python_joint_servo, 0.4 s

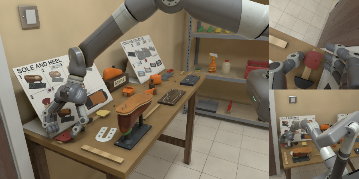R joints -5 63 -5 65 24 60 -48, 788 149 51, 11 44 -89, 97 13 19, 56, tips 0 -41 176, 30 39 178, 0 39 178, -30 39 178. Torso joints 780. Base. Camera 327 727 471, 28 -89 -36, -96 -29 -2
arm.servo_j([-0.087, 1.098, -0.090, 1.133, 0.423, 1.042, -0.846])
arm.gripper.move(0.056)
arm.move_thumb(0.000, -0.041, 0.176)
arm.move_index(0.030, 0.039, 0.178)
arm.move_middle(0.000, 0.039, 0.178)
arm.move_ring(-0.030, 0.039, 0.178)
torso.move(0.780)
base.move(0.000, 0.000, 0.000)

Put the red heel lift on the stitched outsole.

arm.servo_j([-0.098, 1.132, -0.107, 1.123, 0.461, 1.024, -0.866])
arm.gripper.move(0.047)
arm.move_thumb(0.000, -0.036, 0.176)
arm.move_index(0.030, 0.029, 0.178)
arm.move_middle(0.000, 0.034, 0.178)
arm.move_ring(-0.030, 0.029, 0.178)
